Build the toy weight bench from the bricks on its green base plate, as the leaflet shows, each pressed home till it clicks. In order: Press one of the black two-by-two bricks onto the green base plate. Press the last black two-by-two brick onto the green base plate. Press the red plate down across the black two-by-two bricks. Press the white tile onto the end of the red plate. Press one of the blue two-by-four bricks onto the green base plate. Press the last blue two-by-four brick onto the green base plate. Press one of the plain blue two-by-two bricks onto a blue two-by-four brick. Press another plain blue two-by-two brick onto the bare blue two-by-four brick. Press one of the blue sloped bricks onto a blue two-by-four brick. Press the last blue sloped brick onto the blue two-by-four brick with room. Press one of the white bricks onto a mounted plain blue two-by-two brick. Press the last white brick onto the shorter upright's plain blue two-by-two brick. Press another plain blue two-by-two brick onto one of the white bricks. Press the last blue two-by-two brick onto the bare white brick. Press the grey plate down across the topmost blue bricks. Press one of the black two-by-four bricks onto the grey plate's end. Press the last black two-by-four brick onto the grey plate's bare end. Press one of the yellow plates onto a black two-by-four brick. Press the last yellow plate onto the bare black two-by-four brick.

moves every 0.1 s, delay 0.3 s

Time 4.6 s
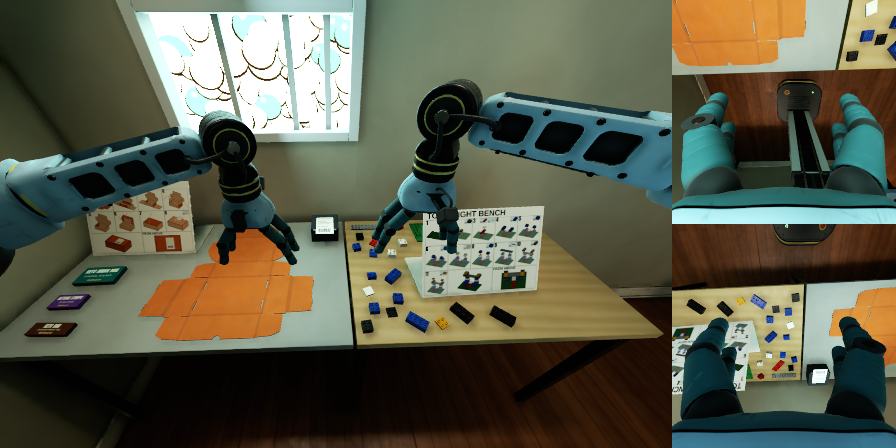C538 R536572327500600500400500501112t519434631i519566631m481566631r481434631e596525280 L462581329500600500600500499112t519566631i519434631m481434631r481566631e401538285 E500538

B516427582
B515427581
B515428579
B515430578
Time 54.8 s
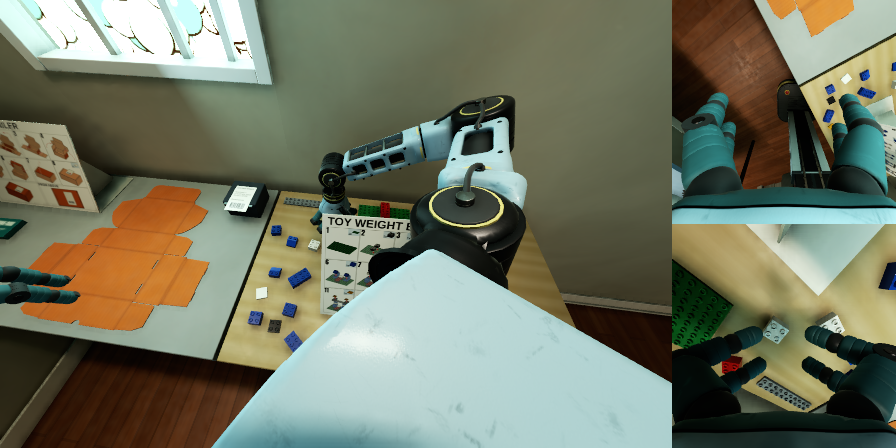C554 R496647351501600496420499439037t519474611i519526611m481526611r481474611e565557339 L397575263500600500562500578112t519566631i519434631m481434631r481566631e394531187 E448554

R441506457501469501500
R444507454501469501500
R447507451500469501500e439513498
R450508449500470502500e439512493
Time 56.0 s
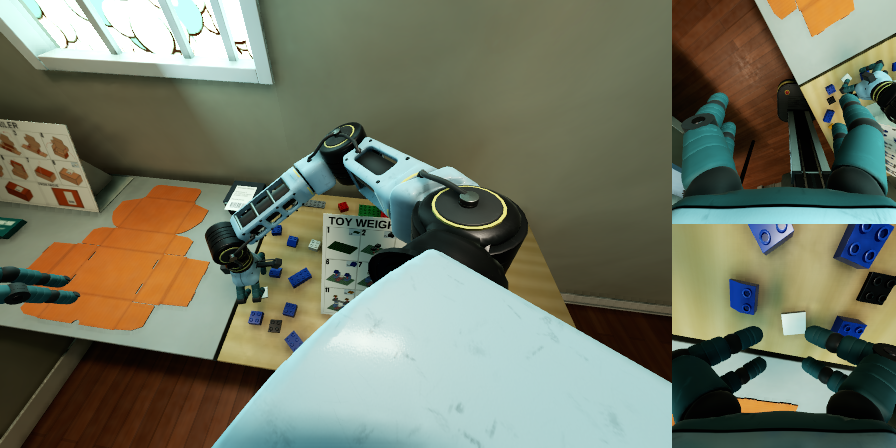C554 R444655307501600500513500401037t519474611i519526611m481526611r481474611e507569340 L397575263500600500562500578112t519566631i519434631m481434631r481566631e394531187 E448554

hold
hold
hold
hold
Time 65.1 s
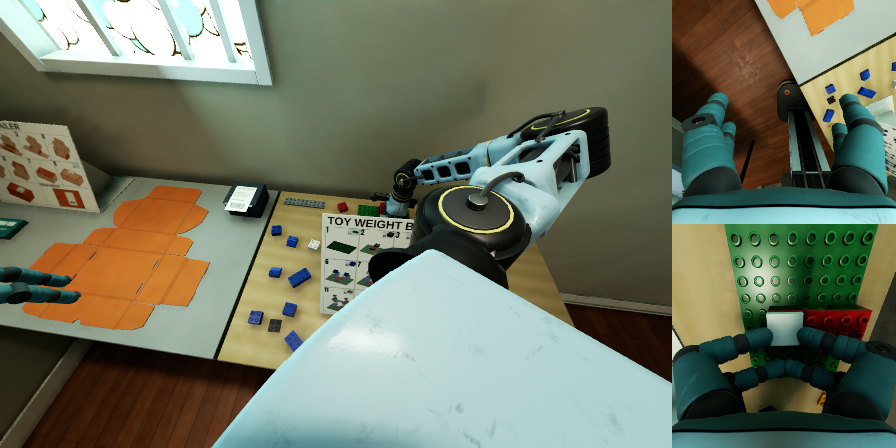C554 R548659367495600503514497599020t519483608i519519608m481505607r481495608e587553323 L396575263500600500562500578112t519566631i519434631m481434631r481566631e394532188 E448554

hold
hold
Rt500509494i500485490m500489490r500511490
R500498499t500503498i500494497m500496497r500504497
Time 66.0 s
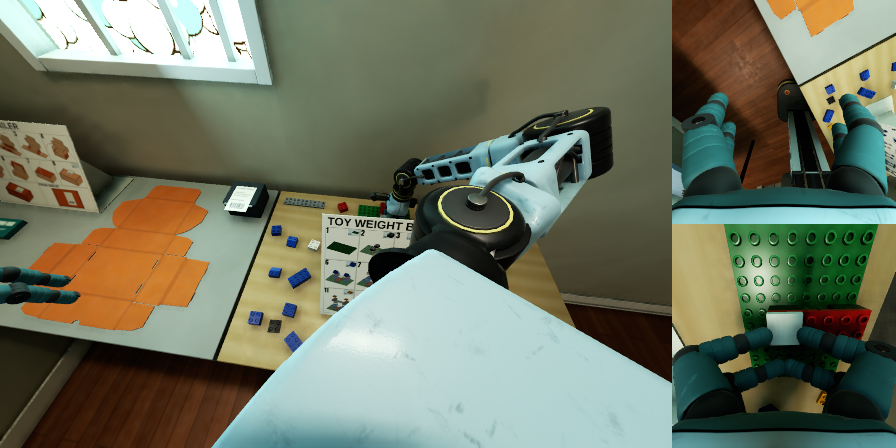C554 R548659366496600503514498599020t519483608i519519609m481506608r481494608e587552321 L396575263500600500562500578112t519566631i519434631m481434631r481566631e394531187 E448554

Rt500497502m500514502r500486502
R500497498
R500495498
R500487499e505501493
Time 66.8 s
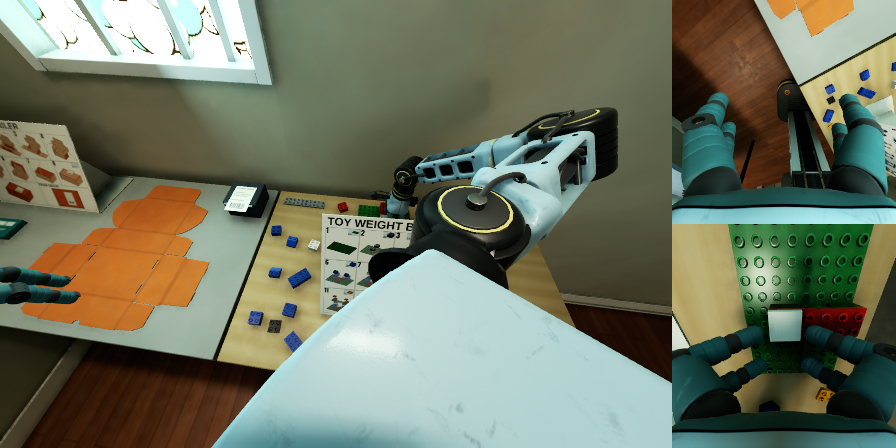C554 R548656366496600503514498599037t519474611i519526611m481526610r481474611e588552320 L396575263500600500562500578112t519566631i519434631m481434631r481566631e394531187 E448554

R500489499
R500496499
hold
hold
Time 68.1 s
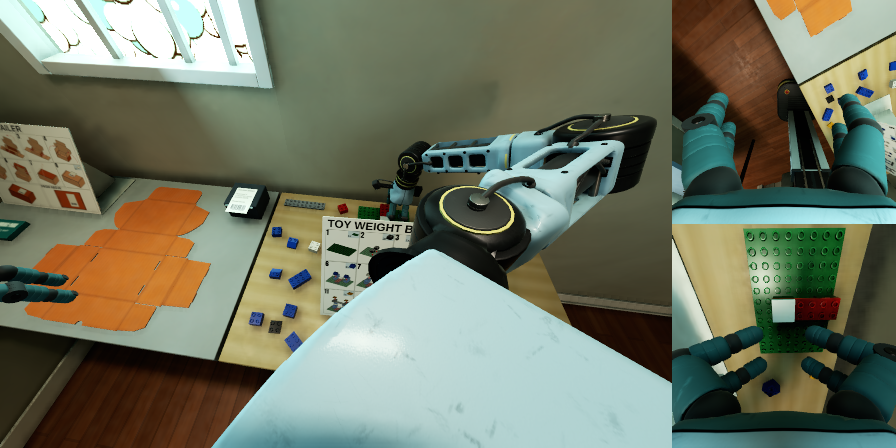C554 R548646366496600503514498599037t519474611i519526611m481526610r481474611e592551314 L396574263500600500562500579112t519566631i519434631m481434631r481566631e394531187 E448554

R500470499e500471501 L500470499e500471501
R500471499e500471501 L500471499e500471501
R500471499e500471501 L500471498e500471501
R500471498e500471501 L500472498e500471500
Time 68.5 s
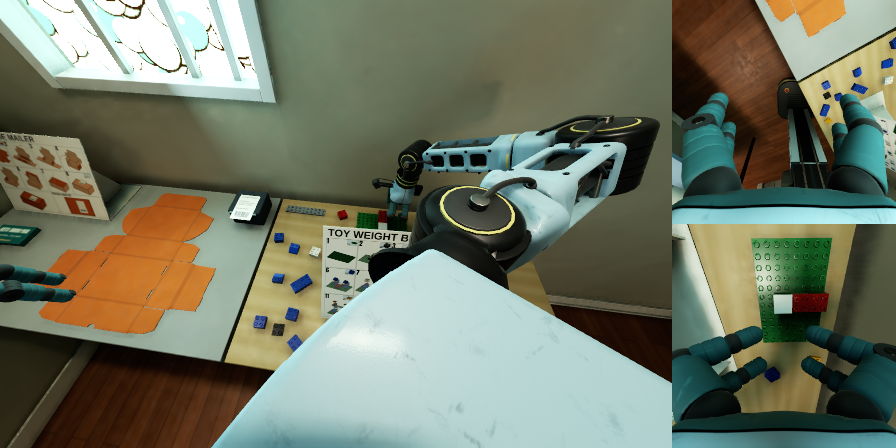C554 R548645367496600503514498599037t519474611i519526611m481526610r481474611e592551314 L396573263500600500562500579112t519566631i519434631m481434631r481566631e394531188 E448554

R500472498e499471501 L500473498e500472500
R500476498e498473503 L500477498e500474500
R500484499e498480503 L500484498e499481500
Re499490503
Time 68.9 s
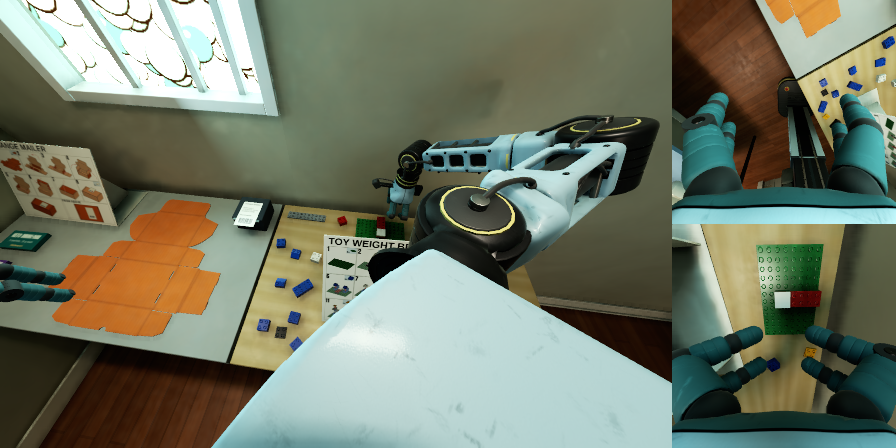C554 R548645367496600503514498599037t519474611i519526611m481526610r481474611e592551314 L396573263500600500562500578112t519566631i519434631m481434631r481566631e394531187 E448554

hold
hold
hold
L501499498
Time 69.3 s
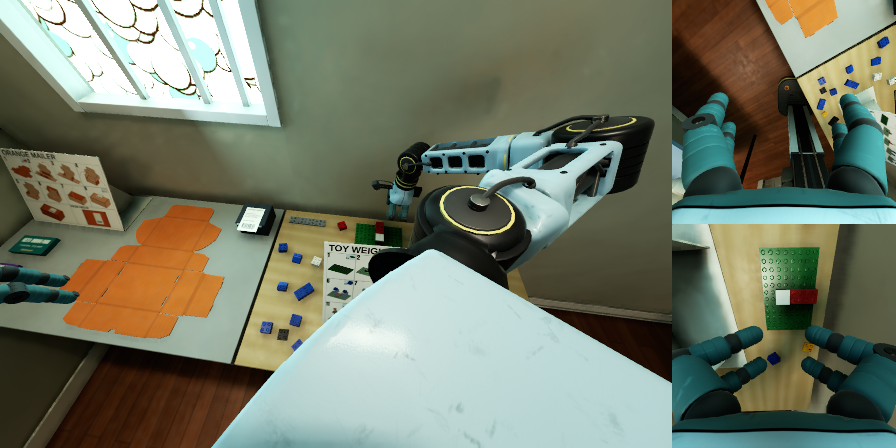C554 R548647367496600503514498599037t519474611i519526611m481526610r481474611e592551315 L396575263500600500562500578112t519566631i519434631m481434631r481566631e393532187 E448554

hold
hold
Rt500496505i500504505m500505505r500495505
Rt500484515i500516515m500516515r500484515
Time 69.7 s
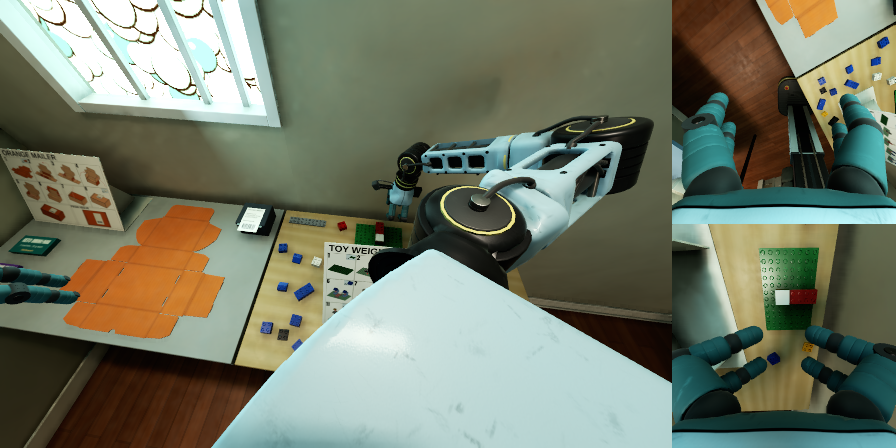C554 R548647367496600503514498599037t519474611i519526611m481526610r481474611e592551314 L396575263500600500562500578112t519566631i519434631m481434631r481566631e393532187 E448554

Rt500471519i500530520m500530520r500470520
Rt500468514i500534515m500534515r500466515
Rt500479506i500522507m500523507r500477507
Rt500488501i500513501m500514501r500486501
hold
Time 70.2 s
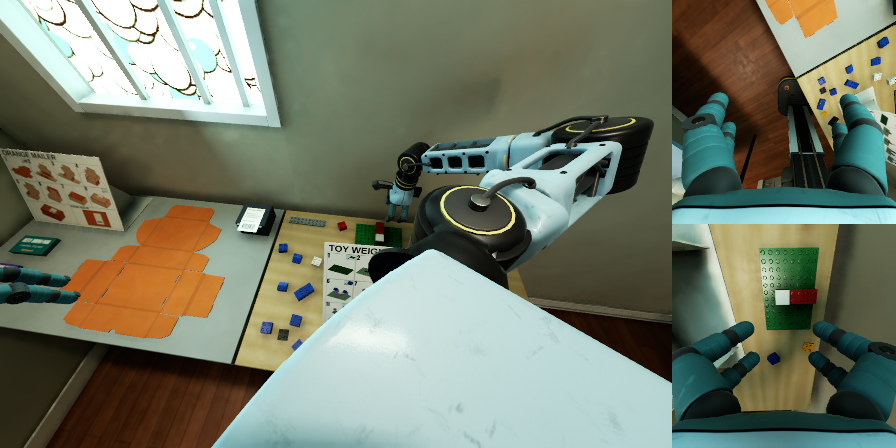C554 R548647367496600503514498599067t519458626i519541625m481540624r481460624e592551314 L396575263500600500562500578112t519566631i519434631m481434631r481566631e393532187 E448554

hold
R493499496500503500500t500504500i500496500m500495500r500505500
R483498492500507500500t500512500i500488500m500488500r500512500
R465498487500514500500m500488500r500512500
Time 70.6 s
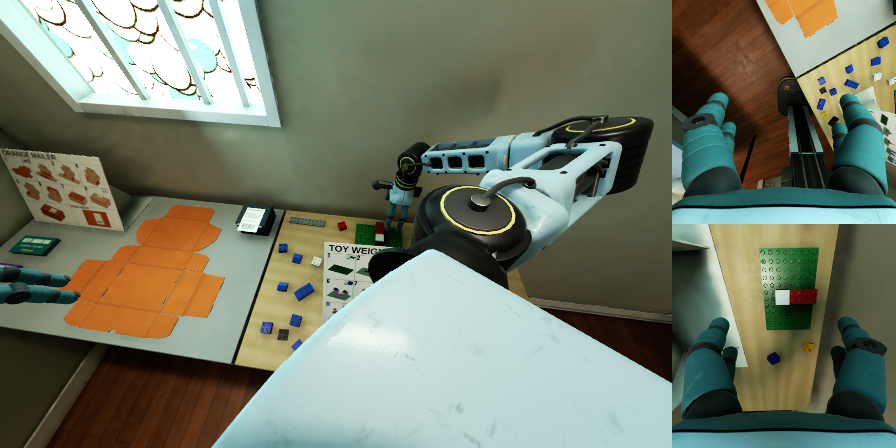C554 R548647367496600503514498599112t519434632i519565631m481565631r481435631e592551314 L396575263500600500562500578112t519566631i519434631m481434631r481566631e393532187 E448554

R451498483500520500500t500510499i500490499m500489499r500511499
R440500480500525500500t500510499i500490499m500490499r500510499
R435501479499527500500t500506500i500490501m500490501r500510501
R434502478499528500500t500503500i500497500m500496500r500504500
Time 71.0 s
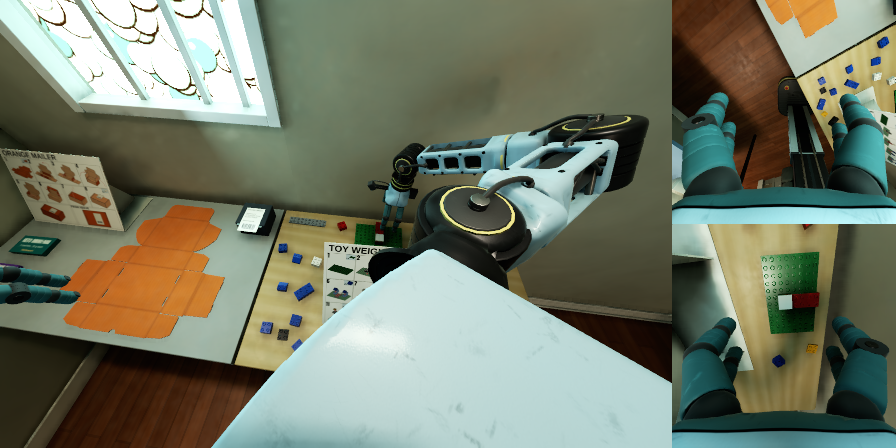C554 R543646365496600503521498598097t519444632i519556632m481556631r481443631e590551316 L396575263500600500562500578112t519566631i519434631m481434631r481566631e393532187 E448554

R435503477499528500500t500508500i500488500m500487500r500513500
R436505475500528500500t500518499i500475498m500474498r500525498
R437506474500528500500t500499500i500501500m500502500r500498500
R437508472500528501500t500493500m500510500
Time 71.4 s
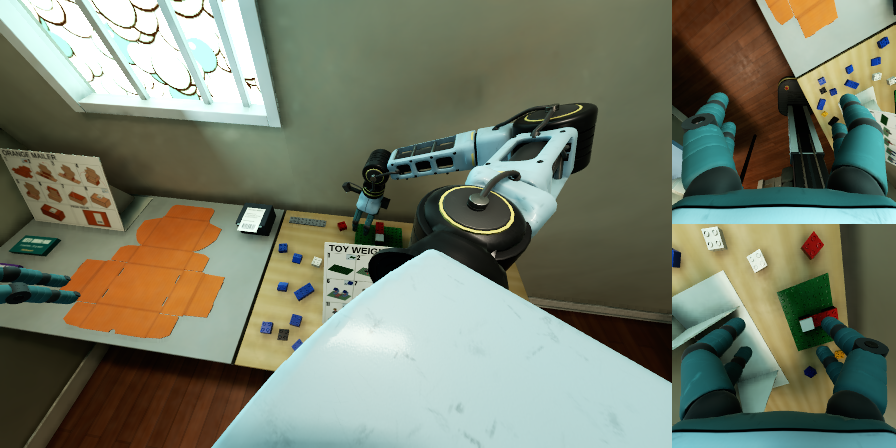C554 R522647359498600503549498587078t519452631i519547632m481546631r481454631e582553327 L396575263500600500562500578112t519566631i519434631m481434631r481566631e394532187 E448554

R438510470499528501500i500514500e442509529
R441512467499528501500e437507525
R443513464499528501500e437510519
R448515460500528500500e439513513
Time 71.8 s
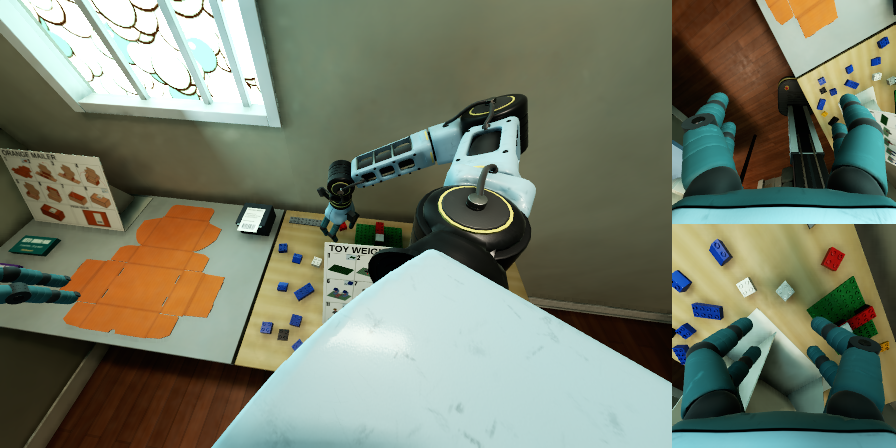C554 R501649351500600504575498566067t519457631i519540632m481539632r481461632e566556339 L397575263500600500562500578112t519566631i519434631m481434631r481566631e394532187 E448554

R451516455500528501500e441516507
R457518451500528501500
R463518447499528501500
R472520442499528501500
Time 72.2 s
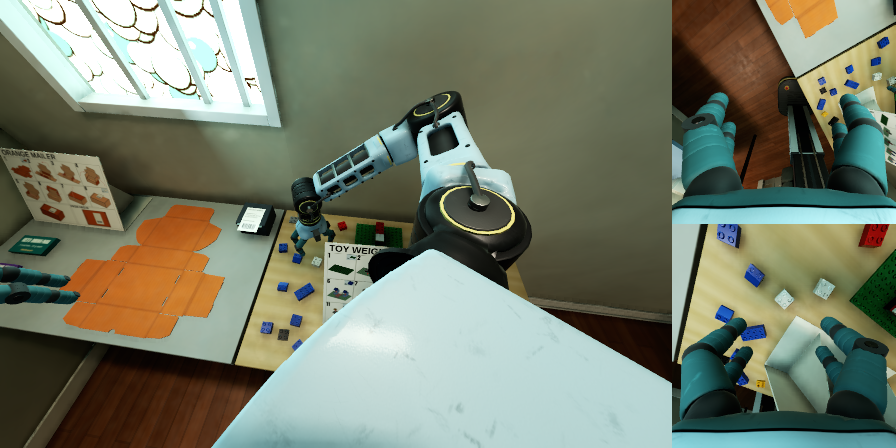C554 R481654339501600503592498539077t519453631i519546631m481546631r481454631e546559346 L397575263500600500562500578112t519566631i519434631m481434631r481566631e394532187 E448554

R478520440499528501500
R487521437499528501500
R493521436499528501500
R500521435499528501500
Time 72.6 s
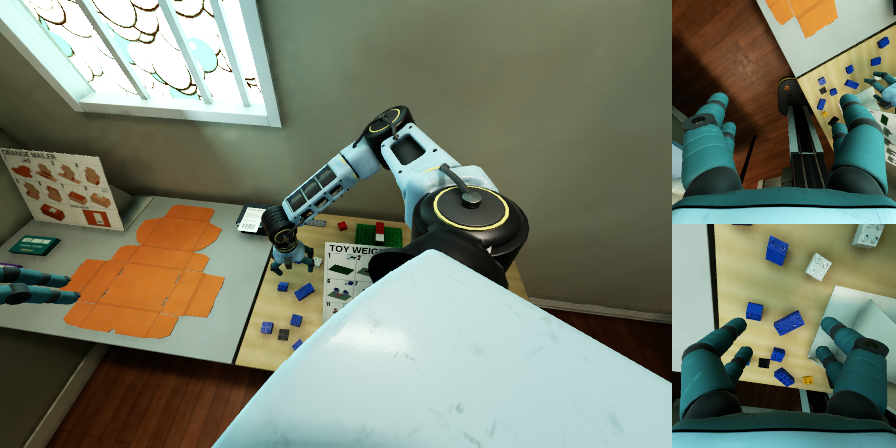C554 R467660322501600502600499507077t519453631i519546631m481546631r481454631e528566346 L397575263500600500562500578112t519566631i519434631m481434631r481566631e394532187 E448554

R505521436500528501500
R510520436499528502500
R513520436499528501500e484533476
R517519437499527501500
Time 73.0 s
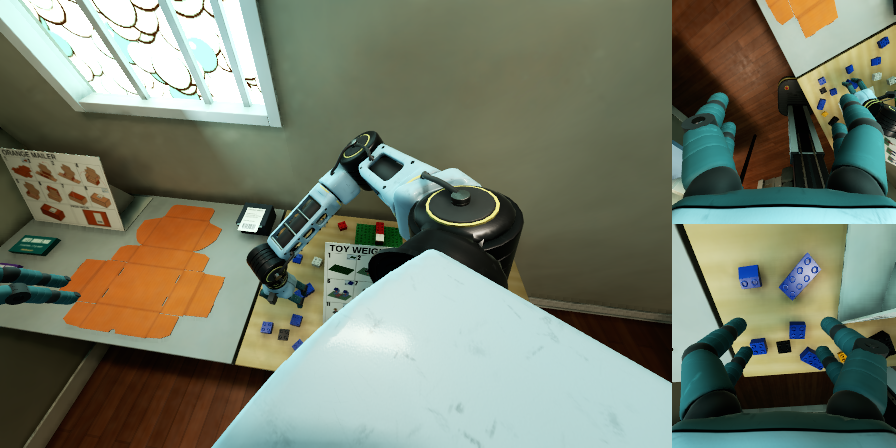C554 R464668301501600501597499474077t519453631i519546631m481546631r481454631e517576341 L397575263500600500562500578112t519566631i519434631m481434631r481566631e394532187 E448554

R519518441500526501500
R517516452500521501500
R513515466499515501500
R508514481499509501500
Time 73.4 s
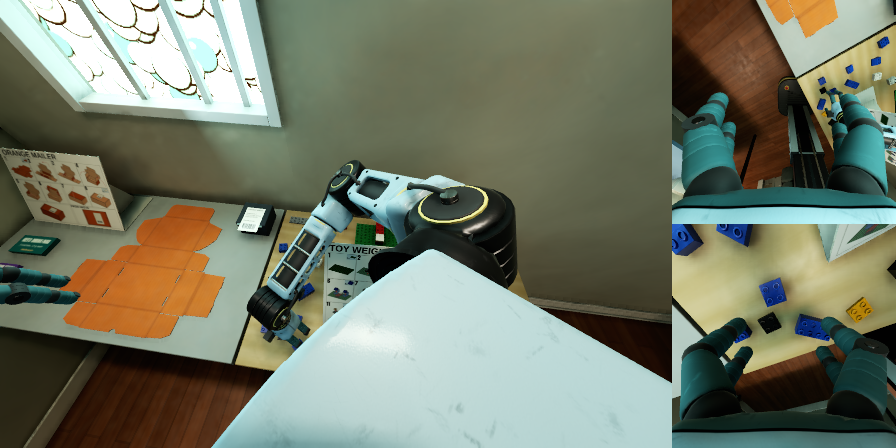C554 R467675279501600500583500444077t519453631i519546631m481546631r481454631e511588333 L397575263500600500562500578112t519566631i519434631m481434631r481566631e394532187 E448554

R504512492
R502508498500501500500
hold
hold
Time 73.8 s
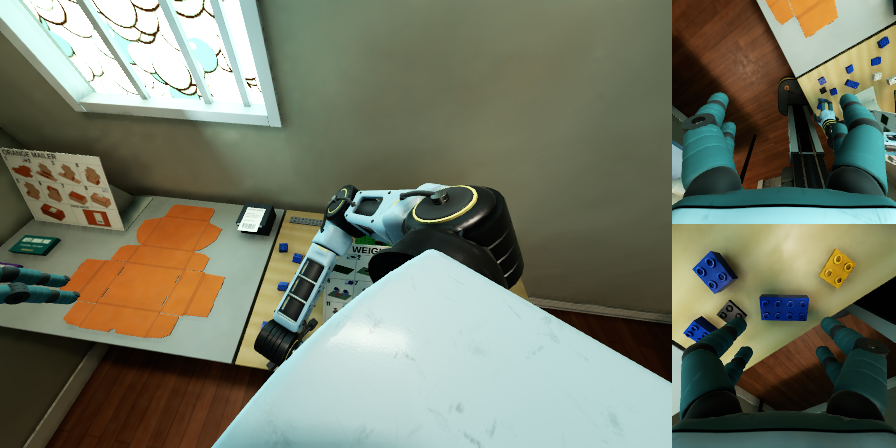C554 R472680266500600500570500428077t519453631i519546631m481546631r481454631e510597326 L397575263500600500562500578112t519566631i519434631m481434631r481566631e394532188 E448554

hold
hold
hold
R501500501
hold
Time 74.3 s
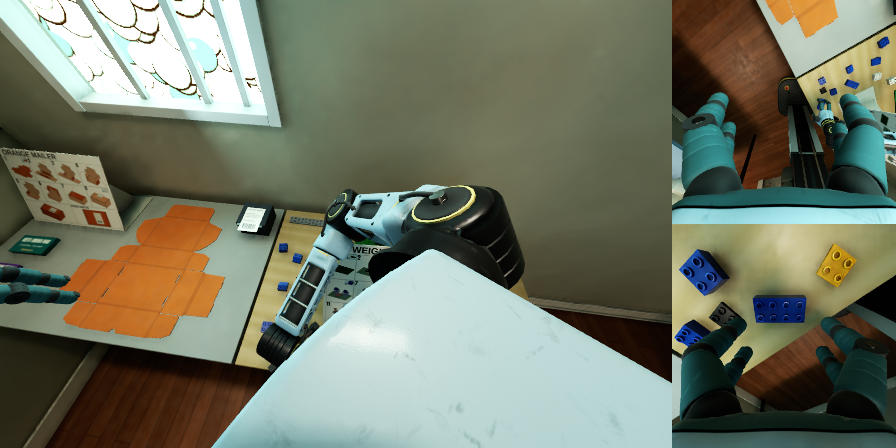C554 R472682266500600500569500428077t519453631i519546631m481546631r481454631e510598325 L397575263500600500562500578112t519566631i519434631m481434631r481566631e394532188 E448554

hold
R502500500
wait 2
R500509501
R499517503
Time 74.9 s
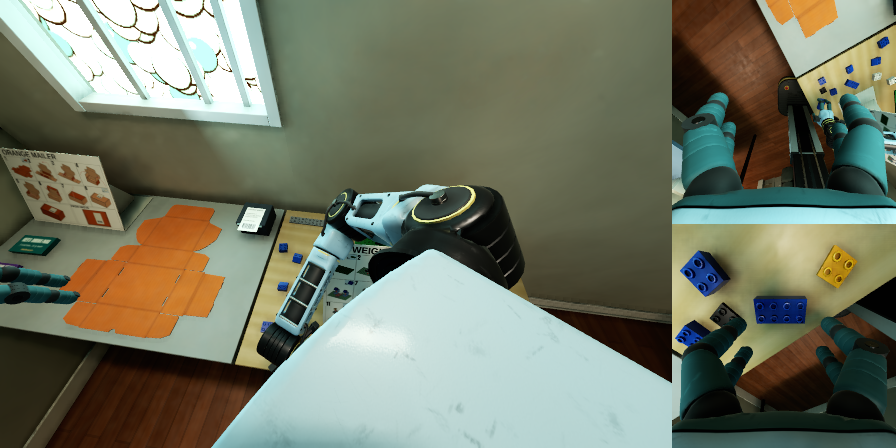C554 R472683266500600500569500428077t519453631i519546631m481546631r481454631e510597325 L397575263500600500562500578112t519566631i519434631m481434631r481566631e394532187 E448554

R499522503
R500519502t500506500i500495500m500494500r500505500
R501513501t500512500i500489500m500488500r500511500
Rt500512500i500489500m500488500r500511500
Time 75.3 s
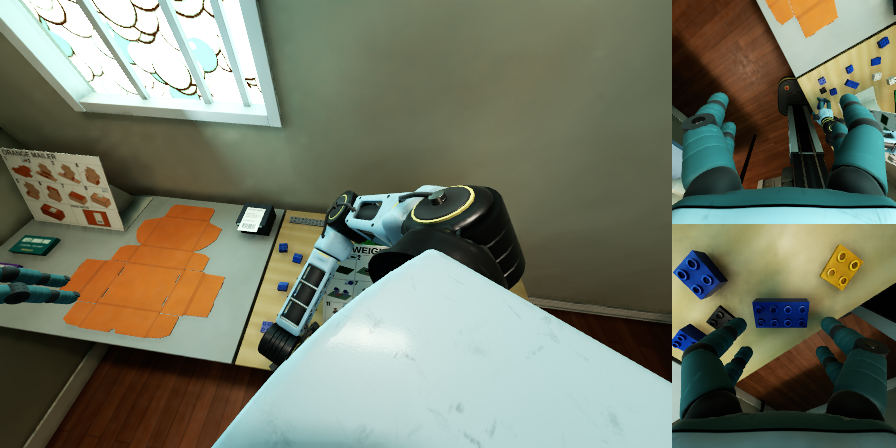C554 R472686266500600500569500428077t519453631i519546631m481546631r481454631e510598324 L397575263500600500562500578112t519566631i519434631m481434631r481566631e394532187 E448554

R501502500t500510500i500489500m500490500r500511500
Rt500508499i500487499m500488499r500512499
Rt500520495i500467492m500471492r500529492
Rt500532489i500451480m500458481r500542481
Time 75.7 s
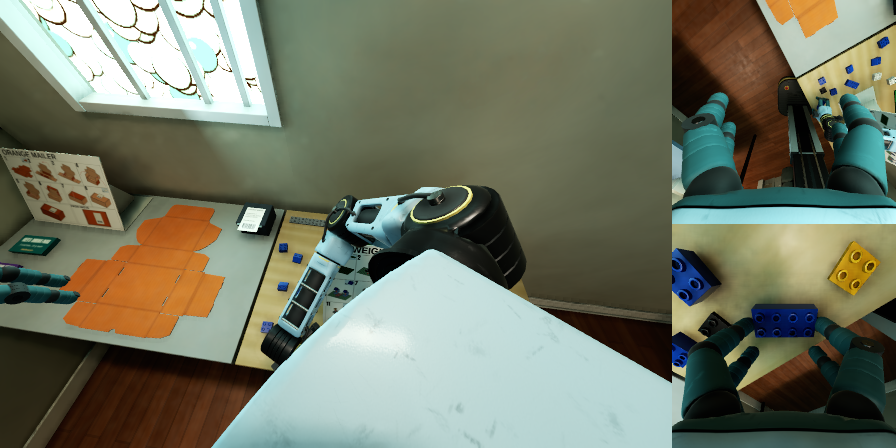C554 R472690267500600500569500428061t519463631i519539631m481536631r481463631e511600322 L397575263500600500562500578112t519566631i519434631m481434631r481566631e394532188 E448554

Rt500532489i500450479m500465482
Rt500533490i500451480m500481490r500518490
Rt500527494i500459487m500496500r500504500
Rt500520497i500468493m500504504r500495504
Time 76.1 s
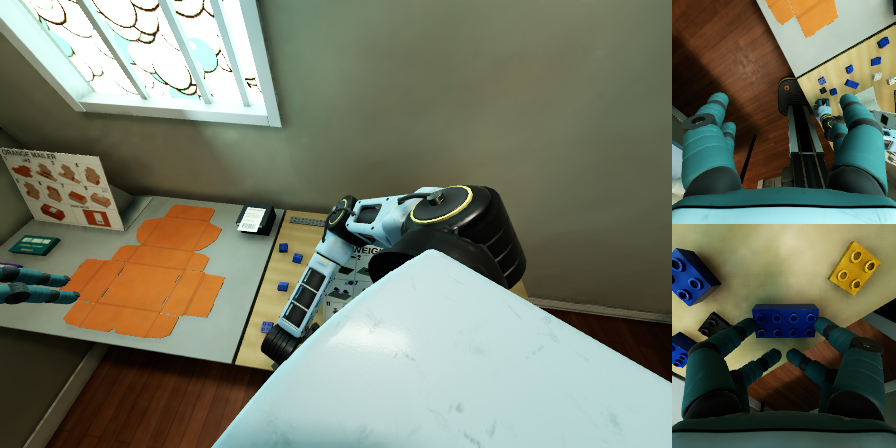C554 R472690267500600500569500428057t519465630i519538631m481505623r481494623e511600322 L397575263500600500562500578112t519566631i519434631m481434631r481566631e394532187 E448554

R501495500t500527493i500457485m500494498r500506498
R501486500t500536487i500446475m500482488r500519488
R500478504500499500500t500537487i500445474m500480487r500520487e498488511
R499474511500496500500t500537487
R496473525500490500500m500482488
R493474541500483500500
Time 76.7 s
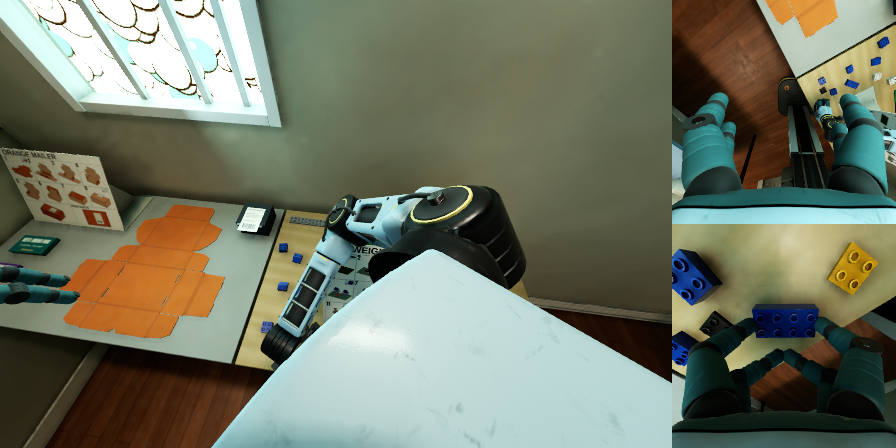C554 R472689267500600500569500428057t519466630i519538631m481505624r481494625e511599323 L397575263500600500562500578112t519566631i519434631m481434631r481566631e394532188 E448554

R492475555500477500500
R492477563500474500500
R493479567500472499500
R495480568500472499500
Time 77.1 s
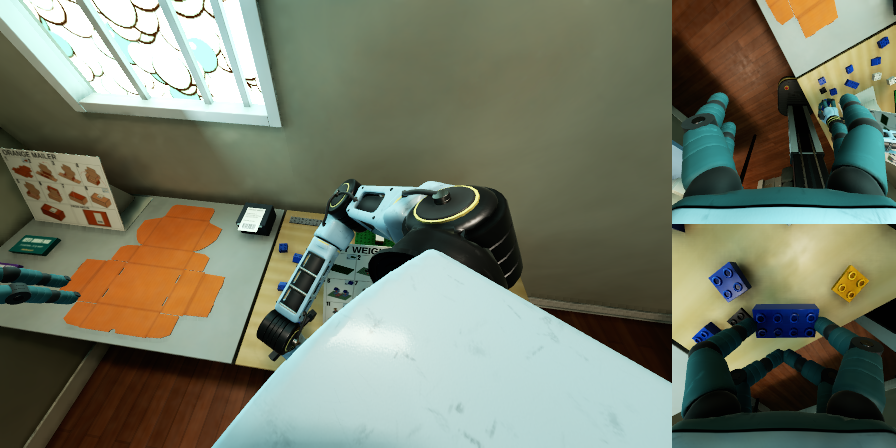C554 R470680274500600500576500435057t519466630i519538631m481505624r481494624e511593330 L397575263500600500562500578112t519566631i519434631m481434631r481566631e394532188 E448554

R498481569501472500500
R501483569501472500500e523466518
R506485569501472500500
R512486568500472499500
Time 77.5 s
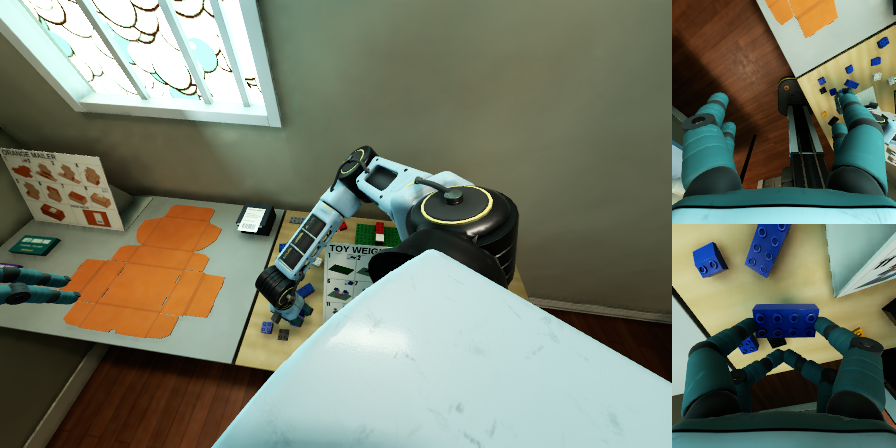C554 R468673296500600500592500462056t519466630i519538631m481505624r481494624e518580340 L397575263500600500562500578112t519566631i519434631m481434631r481566631e394532187 E448554

R519488567500472500500
R527490564500471500500
R536492560501471500500
R544493553501472500500
